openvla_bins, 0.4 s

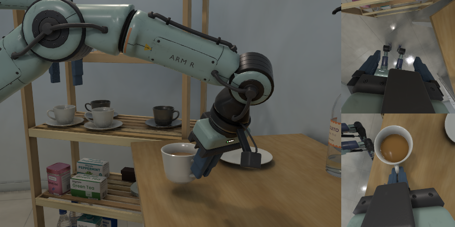R 60 109 644, -29 73 62, 83 -13 54, 7. L -312 -101 977, 0 98 22, 82 13 -56, 94. Camera 320, 0 -98 -22

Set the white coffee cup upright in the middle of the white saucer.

146 113 155 128 174 137 0 128 128 128 128 128 128 255
